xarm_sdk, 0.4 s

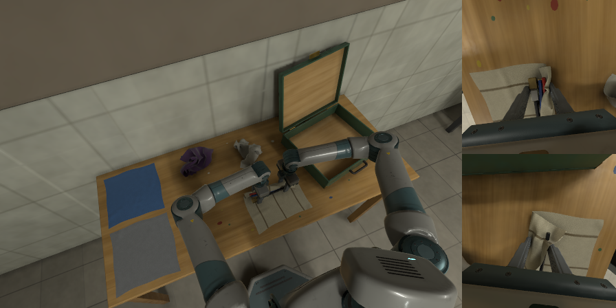R 562 -173 16, 0 0 -100, -100 0 0, 44. L 559 -23 15, 0 0 -100, 100 0 0, 52. Base. Camera 139 231 1168, 52 -16 -84, -36 -93 -4
right.set_servo_cartesian([562.0, -172.9, 15.8, -179.9, 0.1, -89.9])
right.set_gripper_position(291)
left.set_servo_cartesian([559.0, -23.3, 15.4, -179.7, -0.2, 90.0])
left.set_gripper_position(344)
base.move(0.0, 0.0, 0.0)

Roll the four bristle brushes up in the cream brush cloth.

right.set_servo_cartesian([560.2, -173.4, 21.0, -179.9, 0.1, -89.9])
right.set_gripper_position(311)
left.set_servo_cartesian([558.5, -23.0, 21.5, -178.5, -0.1, 90.0])
base.move(0.1, -0.1, 0.0)
